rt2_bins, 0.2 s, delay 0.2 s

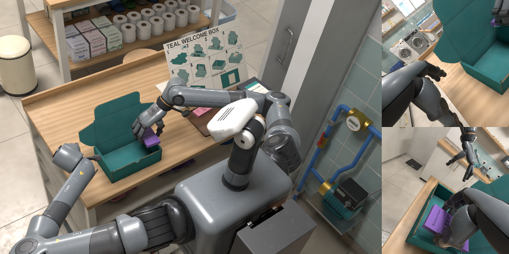R 548 -65 128, 1 2 -100, 12 99 2, 52, tips 17 12 124, 26 79 124, 6 81 125, -16 82 121. L 559 221 124, 1 -8 -100, -96 28 -3, 96, tips 17 13 122, 29 -106 124, 6 -107 125, -18 -107 121. Base. Camera -357 536 1357, 51 -45 -73, -57 -81 10

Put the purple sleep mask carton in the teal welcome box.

0 128 130 127 129 128 129 158 128 128 128 128 128 128 128 128 128 128 128 128 128 128 128 128 128 128 0 128 128 128 128 128 128 128 128 128 128 128 128 128 128 128
